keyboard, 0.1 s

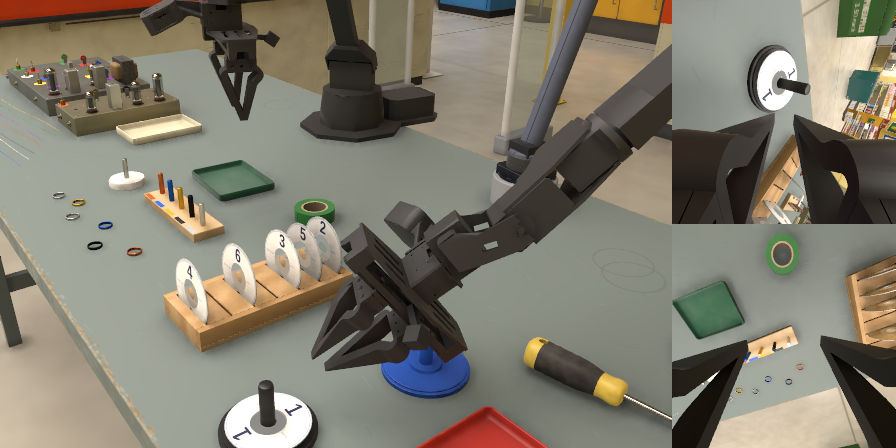R -136 258 889, -1 100 0, 29 0 -96, 66. L -7 376 495, -77 64 -4, -63 -77 -10, 17. Camera 444, 0 44 90, 100 0 0

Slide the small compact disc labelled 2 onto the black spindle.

L> a1 r8 w16 i5 q3 l3
